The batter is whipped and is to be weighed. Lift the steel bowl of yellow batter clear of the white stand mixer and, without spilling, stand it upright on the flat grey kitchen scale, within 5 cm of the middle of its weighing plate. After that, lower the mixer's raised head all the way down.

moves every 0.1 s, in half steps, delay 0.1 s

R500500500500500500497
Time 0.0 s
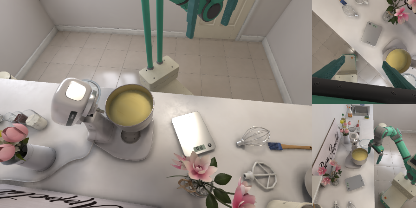C560 R543573360502600492412498453128e484554424

R496506498498500502500
R491514493496502503492e496496518
R478530481491504507500e489502527
R465550471485506510489
R454568462478508513500
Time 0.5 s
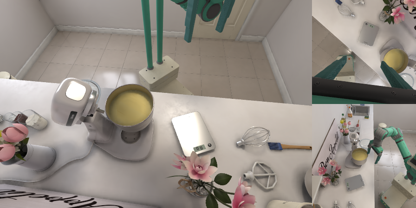C560 R539580357497599485411490455106e482555428

R445578457474508517488
R442584452471508519500
R442584452471510519489
R442582452471510519500
R440582452471510521489
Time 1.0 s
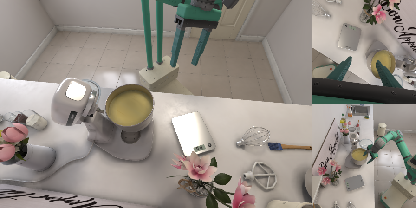C560 R525600346480592465411468467083e475565434

R439582454471510521500
R441582454471510519492
R445576457472508517500
R450568461476508515497
R461552471480506512500
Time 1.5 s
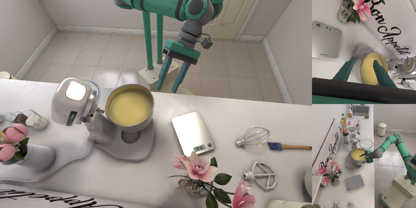C560 R509621334462575446416447485061e469579439

R476534481487504508500
R487516490493502505500
hold
hold
R500500500
R496504498498502502500
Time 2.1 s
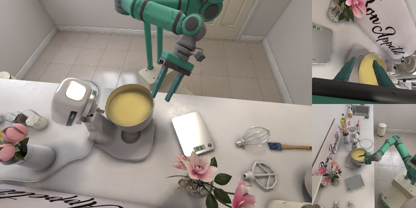C560 R505627330457569442419442491061e467586440

R493512493494502503500
R486522484489504507500
R479532477485506510500
R472544470480508514500
R466552465478508515500
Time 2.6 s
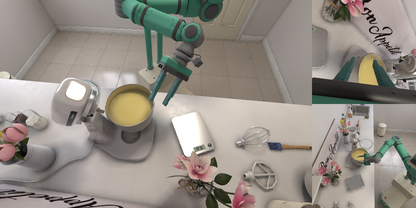C560 R501633326450560437423436500061e466593438

R466558463482506514500
R468558466489504509500
R471554472
R477546477
R484534482
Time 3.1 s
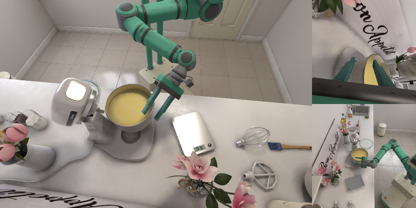C560 R492648318443549434428431511061e466605435

R489522489
R497510496
hold
hold
R500500500500500500464
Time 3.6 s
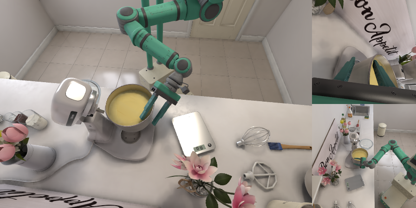C560 R490652316443549434428431511061e467607435

hold
hold
hold
hold
hold
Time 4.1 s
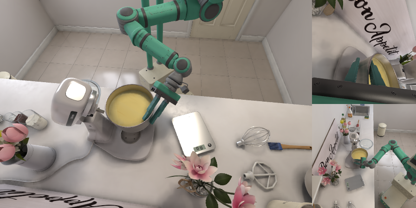C560 R490652316444549433427432511030e466608435

R500496500501500504494
R500492500
R500480500
R502466500
R502454502
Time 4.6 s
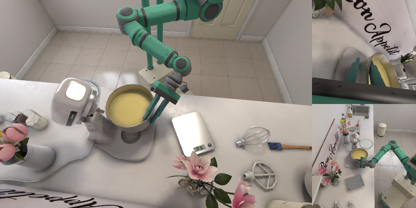C560 R491651315446550433425435512030e466608436

R501444504
R504452502e503454488
R502466502e503464490
R502480502e503476490
Re503480490
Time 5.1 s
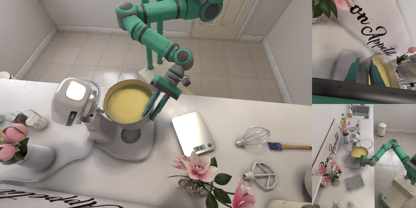C560 R491642316446550432425435512030e466603436

hold
hold
R506492501
R516494500505498511500
R534494500505496511500
R546494500
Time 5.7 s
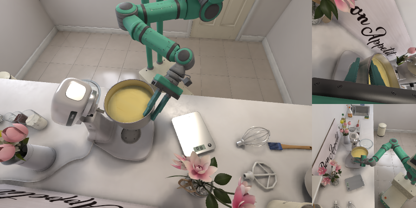C560 R493642315446550432425435512030e466602435

R567492496504496513500
R584494492504492513500
R598494492505492511500
R604496491503492510500e542458409
R608494492503490510500e555414404
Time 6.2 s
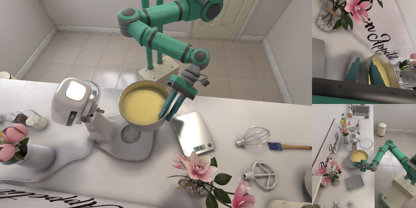C560 R511642314448550431425434509030e471603421

R606494491504490513500e565402403
R606494493506492513500e579404401
R608494492504492513500e581434403
R606494493502490512500e586446408
R606496491502490512500e592448413
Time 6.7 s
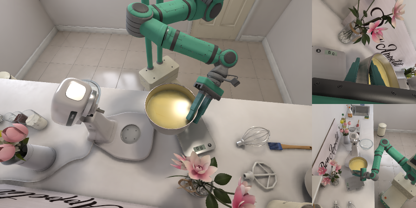C560 R543642311453549427425434504030e490585394

R600496493504492513500e589466421
R592502493504492513500e582486428
R565516498501494510500e567488448
R538532501501496508500e553482464
R514534504503498508500e535488476
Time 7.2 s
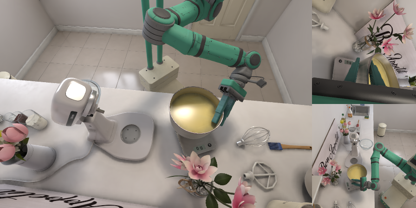C560 R565645308457548423425434501030e505582381

R501528504e522500483
R495520505505500511500e518504486
R498514504e516500488
R498504504e518496488
Re513496492
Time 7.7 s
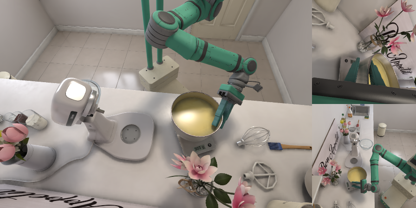C560 R567653309458548423424435500030e507584378

hold
hold
R498504502499500506532
hold
R498502502501500506500
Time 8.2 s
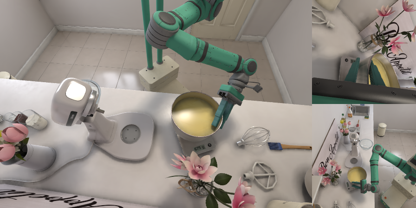C560 R567654309458548423425434500038e507584378

R502496502
R504488502
R505476507
R509454511
R510434515
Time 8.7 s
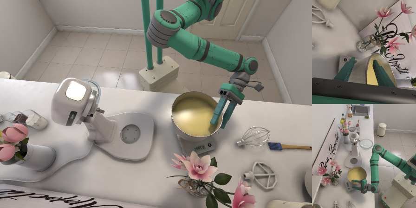C560 R567651309457547423426432499061e508582378

R510420519
R502414518500502500504e495440526
R482414518501502496500
R460416515501502490506
R436422512502502486500
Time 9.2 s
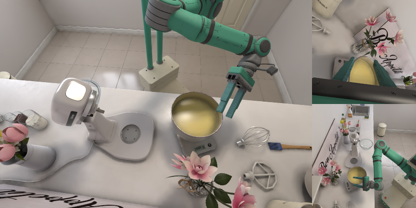C560 R566628315458549424425434500071e503567389

R424428509502504486506
R418432508502504486500
R420432508502502484506e423530585
R418430510502502484500e427544579
R416432508502504484506
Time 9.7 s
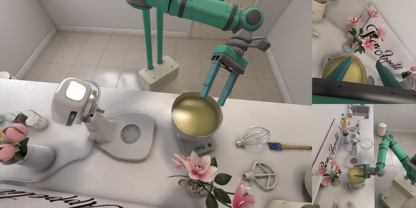C560 R548611317462555426417444500083e486566409

R418430508502504486500
R418434508502504486506
R418434508502504484500
R416434508502504484505
R414438507502504484500
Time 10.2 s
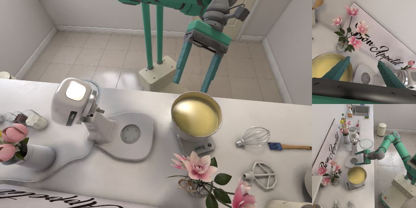C560 R526593320469562428410457502095e474570429

R410444507502504484505
R407452504502504484500
R405458504502504484503
R401466502502504482500
R397472501502504482500
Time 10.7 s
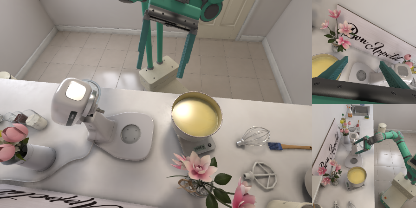C560 R502578321477569431404471504108e470574441

R397480499502504484500
R395488499502504484500
R394496497502504482500
R396502497502504482503
R396508495502506484500
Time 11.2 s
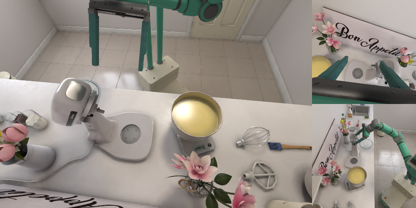C560 R473573322487573433401488506108e468579445

R396510495502506484500
R396512495502504484500
R396512495502504484500
R408512494504504486500
R422510496503504488500
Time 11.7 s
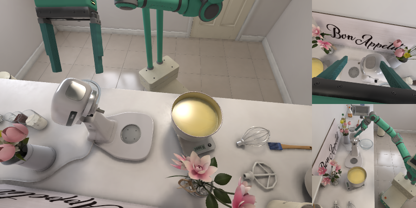C560 R443577320498577436401506509111e469580438

R446506495501504492500
R466504498
R486502498500502500500
hold
hold
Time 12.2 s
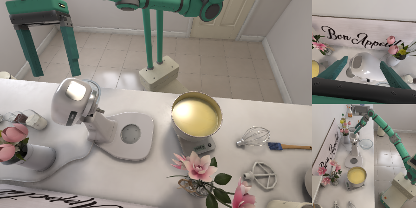C560 R432578320502577437401511511111e470579434

R500498500
hold
R500500500500500500478
R500506498
R499516494
R498530488
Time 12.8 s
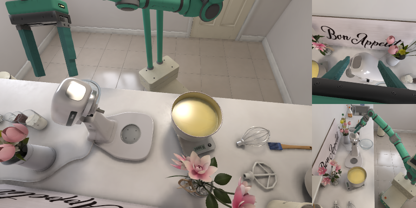C560 R432579320501577437401511511089e470580434

R496544481
R497550479
R498548482
R500536486
R501522492
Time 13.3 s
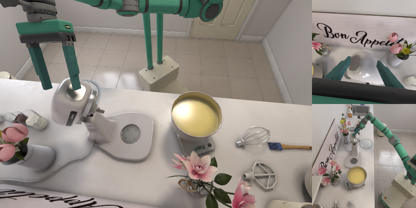C560 R431591315502577437401511511089e469587433

R506510497501500504500
R514504498501500508500
R529502496502500514500
R543506495504500519500
R557510493503498525500
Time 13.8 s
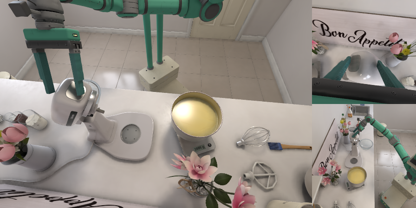C560 R432592314495577437401503512091e468588435

R566518488505498527500
R572524487507496527500e497506508
R570528487506496529500
R566534488504496529500
R566536488504498529500
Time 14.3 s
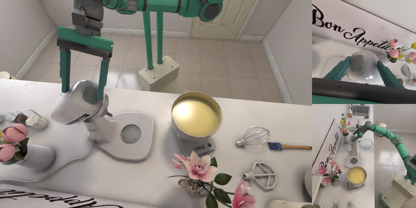C560 R447594313470574440405472512090e467587441

R560538491504498529500
R554538491505498527500
R543532493505498523500
R533524496503500523500
R520520501502500518500
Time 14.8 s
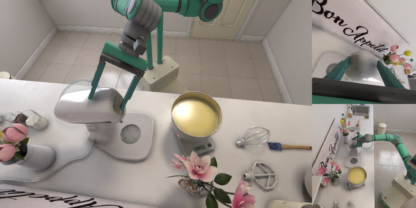C560 R462603310451565442416446510090e467585439

R510518501502502516500
R498512502502502514500
R494506503502502512500
R489502505
R489502505503504510500
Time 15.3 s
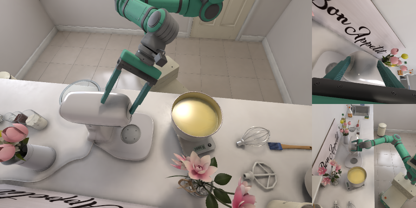C560 R469608310445560442423437508091e468585437

R487500504
R487500504501504510500
R485500504500504512500
R485500504
R485498504501504510500
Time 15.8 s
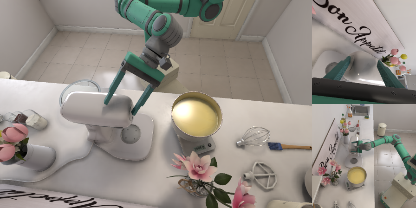C560 R470609309443559443424435508092e468585436

R485498504500504512500
R488502502502502512500
R490506503502502512500
R494514503502504516500
R500522502504504519500
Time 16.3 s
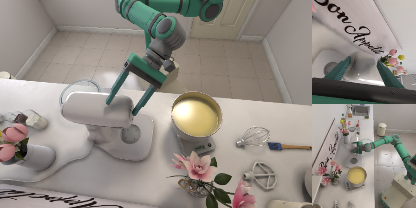C560 R471609309441556443428431508090e469584435

R504526499504502519500
R508524497502500518500
R508514499500500512500
hold
hold
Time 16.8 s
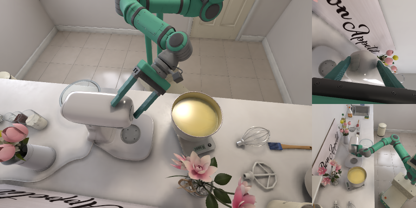C560 R473614310432548444438422507090e470584431

hold
R508498501502500498508
R518490504502500498524
R529470510
R539452513500500500508
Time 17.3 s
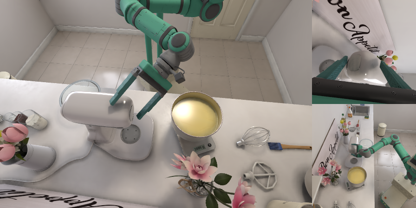C560 R475614310432548445439421507114e470583430

R544434516
R546424516500502500504
R542426515
R537438511500500500500
R523456507
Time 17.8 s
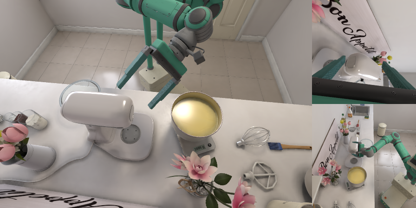C560 R486597314432548445439421507126e474572428

R516474504
R506488503
R502496500
hold
hold
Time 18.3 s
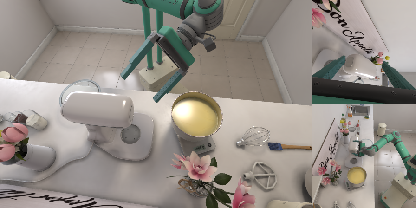C560 R490590315432548445438422507126e476568427

hold
hold
hold
hold
hold
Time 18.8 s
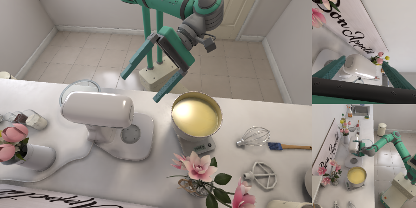C560 R490590315432548445439421507126e476568427

hold
hold
hold
hold
hold
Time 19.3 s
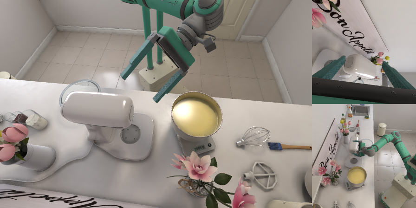C560 R490590315432548445439421507126e476568427

done
